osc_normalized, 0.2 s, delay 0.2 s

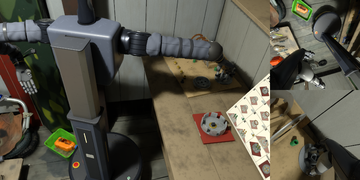R 445 -685 835, -22 -13 -97, 50 -86 0, 86, tips 15 -4 124, 23 97 126, 6 98 125, -10 40 66, -21 39 60. L 11 377 912, -63 -77 -9, -1 -11 99, 96, tips 15 12 123, 21 -106 124, 4 -106 125, -13 -107 122, -28 -104 102. Base. Camera -802 -437 1798, 70 19 -69, 25 -97 -1

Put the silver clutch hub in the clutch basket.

[0.000, 0.000, 0.000, 0.000, 0.000, 0.000, -0.55, 0.000, 0.009, 0.001, 0.000, 0.000, 0.000, 0.000, -0.008, 0.000, 0.000, 0.000, 0.000, 0.000, 0.000, 0.000, 0.000, 0.000, 0.000, 0.000, 0.000, 0.000, -1.00, 0.000, 0.000, 0.000, 0.000, 0.000, 0.000, 0.000, 0.000, 0.000, 0.000, 0.000, 0.000, 0.000, 0.000, 0.000, 0.000, 0.000, 0.000]
